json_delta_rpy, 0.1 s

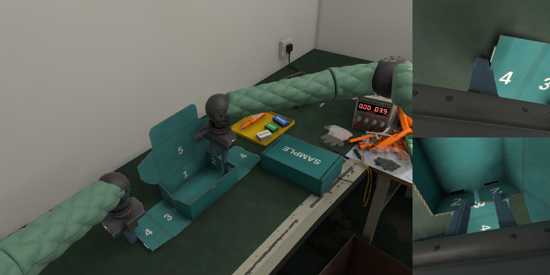R 846 -212 829, 12 1 -99, 99 11 12, 39. L 818 174 765, 0 0 -100, 9 -100 0, 0. Base. Camera 158 338 1557, 65 -48 -59, -65 -76 -10

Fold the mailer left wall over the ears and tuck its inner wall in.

{"right": {"grip": 0.36}, "left": {"position": {"x": 0.0, "y": -1.6, "z": 0.1}}}
